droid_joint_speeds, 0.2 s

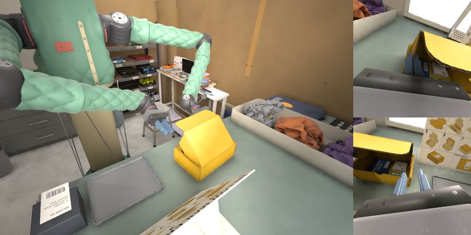R joints 84 -1 -121 114 10 -99 100, 594 220 142, 92 14 -37, 28 -90 33, 29. L joints 51 78 -93 125 -29 -58 116, 651 449 114, 95 13 -28, 15 -99 5, 2. Torso joints 760. Base. Camera 1095 -71 560, -71 47 -51, 55 83 0

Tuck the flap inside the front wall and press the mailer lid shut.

[0.23, -0.08, 0.00, 0.20, 0.34, 0.01, -0.51, 0.70, -0.01, -0.01, 0.00, -0.01, -0.01, 0.00, 0.01, 1.00, 0.005, 0.000, 0.000, 0.00]
